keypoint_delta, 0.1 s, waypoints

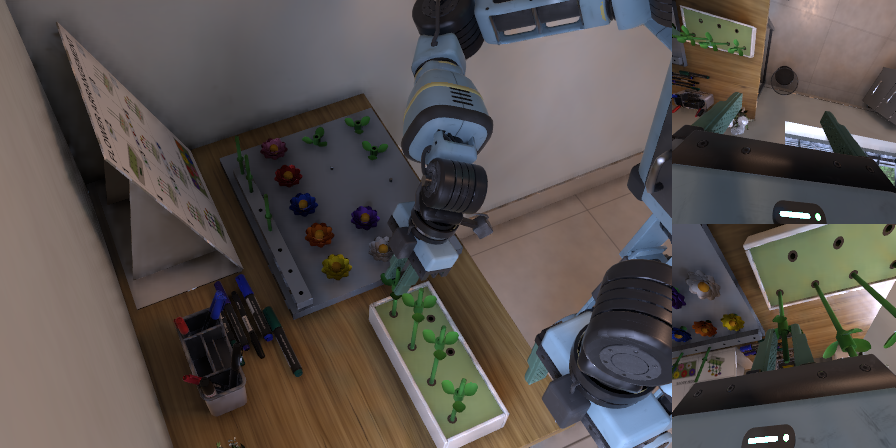R 89 1020 620, -32 94 -14, 41 0 -91, 21. L 220 712 269, 0 100 0, 42 0 -91, 110. Base. Camera 1178, -1 81 58, 100 1 0

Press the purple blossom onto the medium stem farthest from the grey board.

R554460524499500500499500500 L500500501499500499499500499 B499500500
